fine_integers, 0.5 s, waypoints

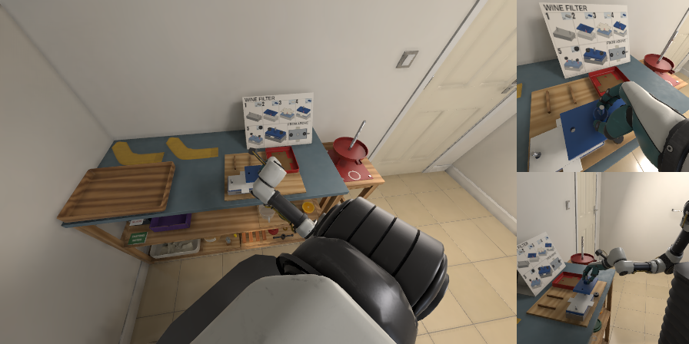R 433 -410 935, 51 12 -85, 22 -98 0, 24, tips 15 27 124, 24 65 125, 7 66 125, -10 42 56, -22 42 51. Base. Head -41 50. Camera 49 -55 1539, 49 -42 -77, -65 -76 0
43304,-40970,93526,-29454,-3261,-8382,2407,1492,2664,12378,2448,6509,12503,676,6634,12489,-1036,4196,5644,-2180,4161,5147,0,0,0,-7106,8679

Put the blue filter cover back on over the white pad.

48145,-33799,92299,-29437,-3281,-8422,921,1787,5600,11278,2207,5041,12016,591,5128,11883,-1056,4217,5625,-2107,4073,5219,-6,-1,-3,-7104,8679
